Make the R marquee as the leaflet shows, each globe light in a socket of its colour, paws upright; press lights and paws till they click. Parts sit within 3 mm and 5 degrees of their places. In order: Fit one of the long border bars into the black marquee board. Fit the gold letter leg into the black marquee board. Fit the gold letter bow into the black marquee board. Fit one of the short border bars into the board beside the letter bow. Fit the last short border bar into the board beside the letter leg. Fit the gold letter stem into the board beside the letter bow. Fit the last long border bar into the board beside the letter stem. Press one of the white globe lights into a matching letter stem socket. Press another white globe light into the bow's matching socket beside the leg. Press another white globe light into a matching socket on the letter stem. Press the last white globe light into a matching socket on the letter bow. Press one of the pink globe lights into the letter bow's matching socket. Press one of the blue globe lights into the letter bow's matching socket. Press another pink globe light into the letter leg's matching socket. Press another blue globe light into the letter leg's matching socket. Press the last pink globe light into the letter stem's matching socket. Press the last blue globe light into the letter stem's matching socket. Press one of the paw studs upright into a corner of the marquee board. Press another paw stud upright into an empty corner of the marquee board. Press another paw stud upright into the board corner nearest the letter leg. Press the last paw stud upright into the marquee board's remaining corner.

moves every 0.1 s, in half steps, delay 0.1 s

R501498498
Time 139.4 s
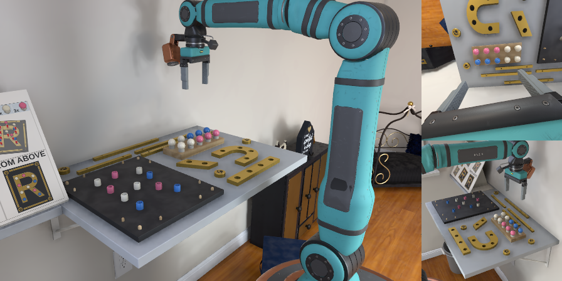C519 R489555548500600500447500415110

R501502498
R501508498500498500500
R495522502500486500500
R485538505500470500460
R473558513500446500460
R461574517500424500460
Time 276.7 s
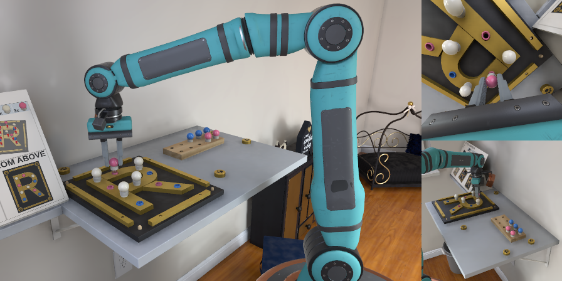C519 R436596471500600500402500478024

R502520501
R502520501
hold
hold
hold
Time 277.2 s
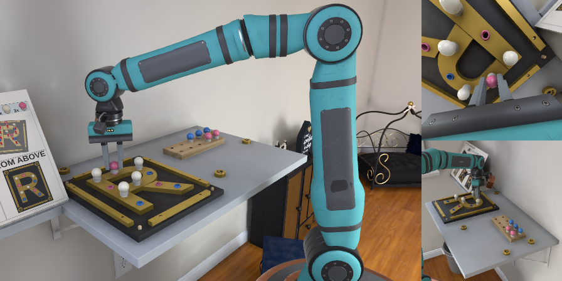C519 R435598471500600500402500478024

R504502501
R504496501
R504494501
hold
hold
R504496500500500500510
hold
hold
R502498501
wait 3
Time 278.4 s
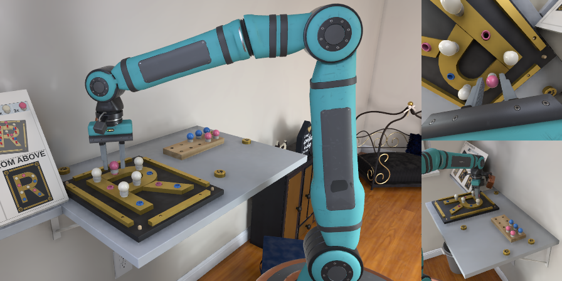C519 R436598471500600500402500478034

hold
R502484501
R504468501
R510448513
R521438528
R543446560
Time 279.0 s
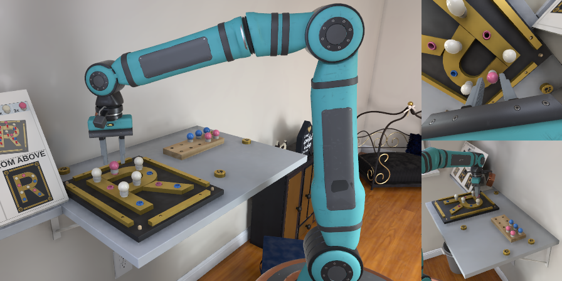C519 R436593471500600500402500478034

R564462593
R582480619
R591492633
R597496640
R598498643
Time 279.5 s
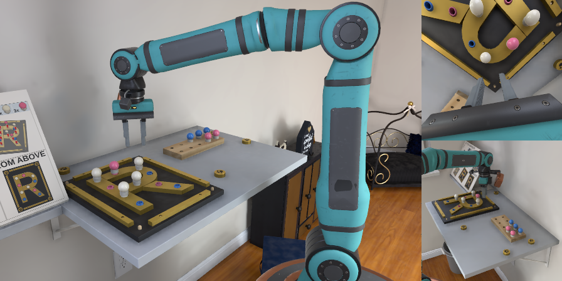C519 R449588491500600499402500478034

R599498645
R599498645
R599498645
R598498643
R597500640
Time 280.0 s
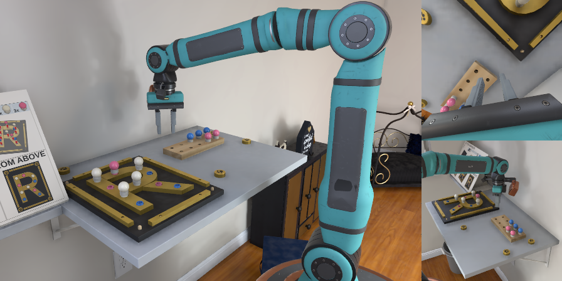C519 R468587520500600499402499478034

R592504632
R574512605
R554520575
R532522543
R515520521
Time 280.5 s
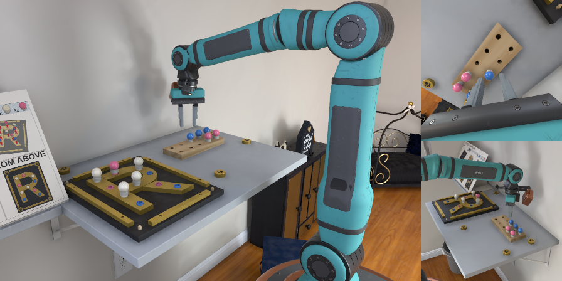C519 R483589542500600499402499478034

R506514507
hold
hold
hold
hold
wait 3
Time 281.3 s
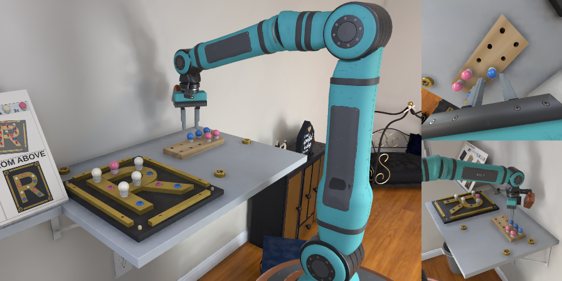C519 R484592544500600500402500478034

hold
R499510497
R499524497
R499538497
R501542498
R501538498
R503528497
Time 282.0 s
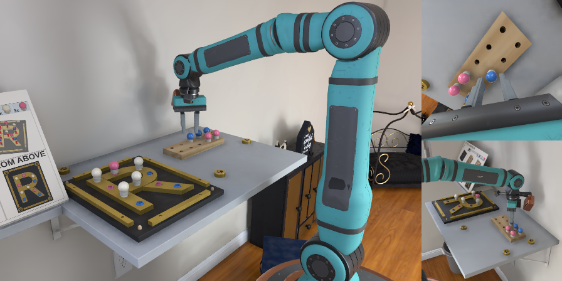C519 R484597544500600500402500478034

hold
R503506499
hold
R501498498500500500466
R501498498
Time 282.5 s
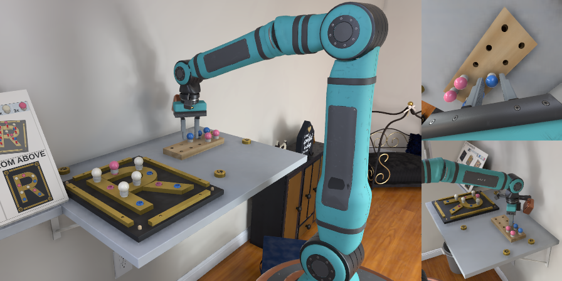C519 R484601544500600500402500478034

hold
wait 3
R501482498
R500464494
R494442476
R486430454
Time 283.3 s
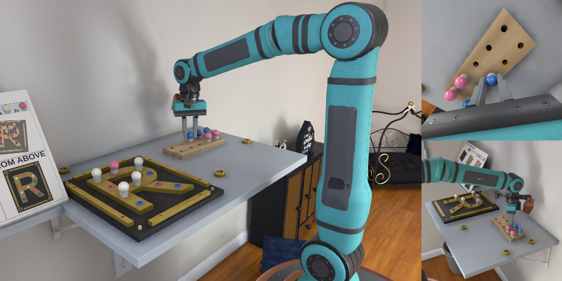C519 R484599543500600500402500478024

R473440416
R462458381
R453478354
R449490342
R447496337
